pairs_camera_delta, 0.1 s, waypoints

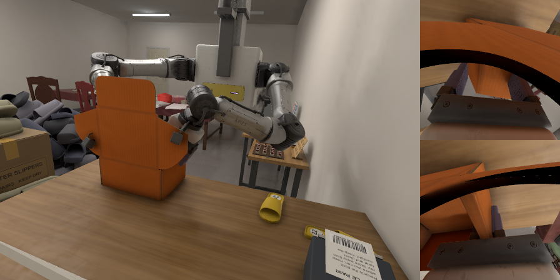R -299 75 706, -8 95 30, -95 -16 27, 9. L -111 33 624, -52 76 39, -80 -60 10, 80. Base. Camera 351, 8 -95 -30

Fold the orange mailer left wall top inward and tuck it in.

R: position x=+0 y=+7 z=+5 rotation rx=+0.0 ry=+0.2 rz=-0.7 grip=-1 | L: position x=-15 y=+15 z=+13 rotation rx=-1.7 ry=+1.8 rz=-6.0 grip=+1 | base forward=+1 left=+0 turn_left=+0.0
